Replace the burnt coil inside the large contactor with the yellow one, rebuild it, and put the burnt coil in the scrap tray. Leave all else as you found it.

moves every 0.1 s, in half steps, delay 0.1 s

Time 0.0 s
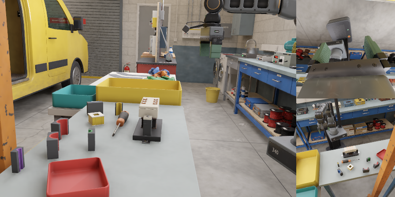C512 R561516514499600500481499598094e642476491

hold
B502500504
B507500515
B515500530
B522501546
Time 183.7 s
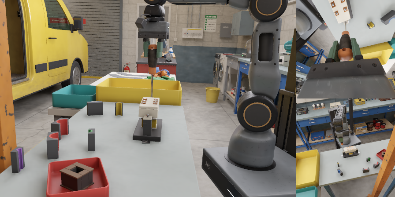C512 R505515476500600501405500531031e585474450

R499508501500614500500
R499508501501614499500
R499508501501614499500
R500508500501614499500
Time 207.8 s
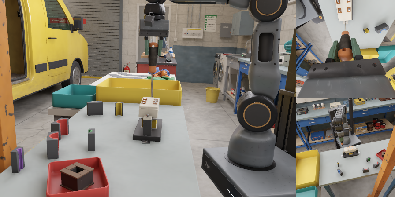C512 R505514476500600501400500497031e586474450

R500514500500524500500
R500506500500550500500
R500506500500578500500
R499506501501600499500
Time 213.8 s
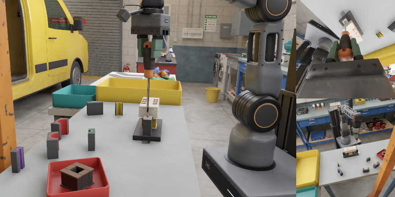C512 R502513437499600501410499543031e585474450

R500498500499392499500
R500500500499390501500
R500500500499390501500
R500498500500390500500
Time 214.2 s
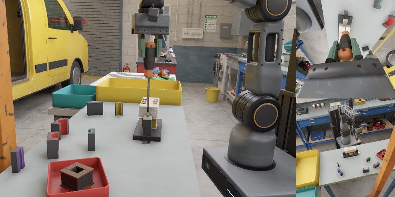C512 R502513436499600500406499465031e586474450

R500498500500392500500
R500500500500396500500
R500500500497412500500
R500500500499436499500
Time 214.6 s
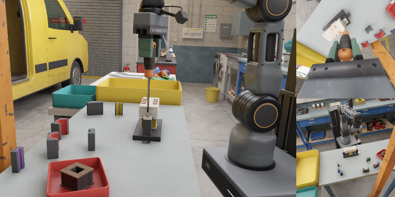C512 R502513437499600500459500409031e586474450

R500500500500466500500
hold
R500500500500498500500
hold
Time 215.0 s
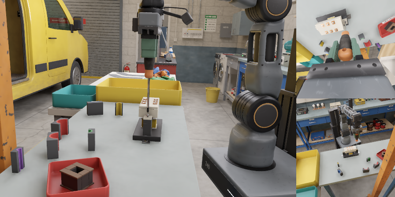C512 R502513436499600499488499401031e586474450

hold
R500510500
R501520499
R501516499
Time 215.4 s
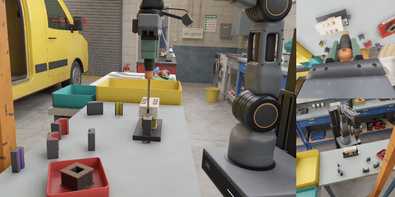C512 R502515436499600499488499401031e586474450

hold
hold
R500508500500522500500
R500508500500548500500
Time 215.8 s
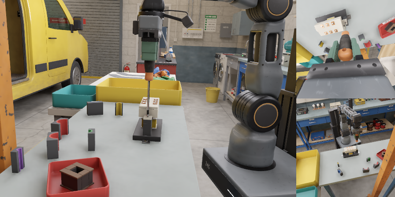C512 R502515436499600499487499401031e586474450

R499508501501578499500
R497508500501600499500
R499508501501612499500
R500508500501614499500
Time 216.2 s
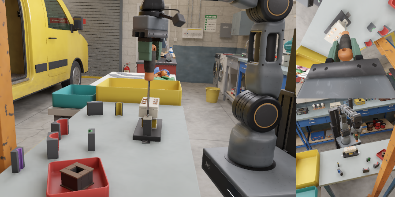C512 R502515436499600500433499426031e586474450

R499508501501614499500
R500508500501614499500
R499508501501614499500
R500508500501614499500
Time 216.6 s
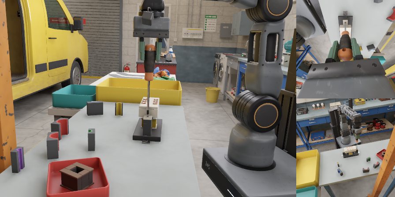C512 R502515436499600501400499499031e586474450

R499508501501614499500
R500508500501614499500
R500508500501614499500
R500508500501614499500
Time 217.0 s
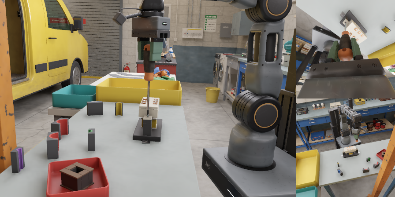C512 R502515436500600501432499573031e586474450

R499508501501614499500
R499508501501616499500
R500508500501614499500
R500508500501614499500
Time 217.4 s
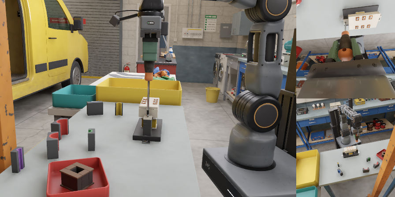C512 R502515436501600500508500600031e585474450

R500508500501614499500
R500508500501614499500
R500508500501614499500
R500508500501614499500
